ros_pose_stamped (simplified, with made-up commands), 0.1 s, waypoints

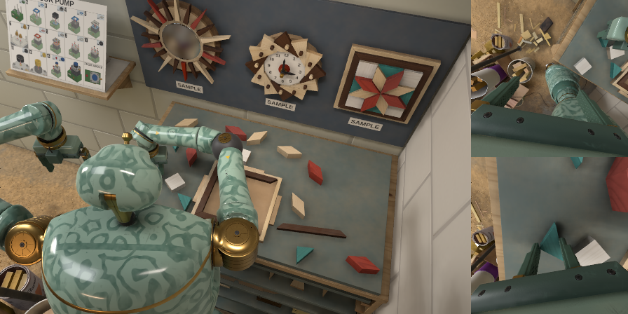R 481 61 51, 0 0 -100, 8 -100 0, 37. L 329 248 277, 0 0 -100, 0 -100 0, 110. Base. Camera -289 -239 1136, 61 1 -79, 2 -100 1
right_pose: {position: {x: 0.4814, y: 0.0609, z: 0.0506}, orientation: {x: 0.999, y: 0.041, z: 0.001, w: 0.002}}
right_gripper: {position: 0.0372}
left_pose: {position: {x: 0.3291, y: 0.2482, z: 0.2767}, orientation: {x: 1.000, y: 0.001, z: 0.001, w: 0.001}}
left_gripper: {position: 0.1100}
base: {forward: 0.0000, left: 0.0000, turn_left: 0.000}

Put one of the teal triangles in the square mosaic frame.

right_pose: {position: {x: 0.4815, y: 0.0605, z: 0.0637}, orientation: {x: 0.999, y: 0.038, z: -0.001, w: -0.001}}
right_gripper: {position: 0.0273}
left_pose: {position: {x: 0.3293, y: 0.2482, z: 0.2771}, orientation: {x: 1.000, y: 0.001, z: 0.001, w: 0.001}}
base: {forward: -0.0003, left: 0.0005, turn_left: 0.000}
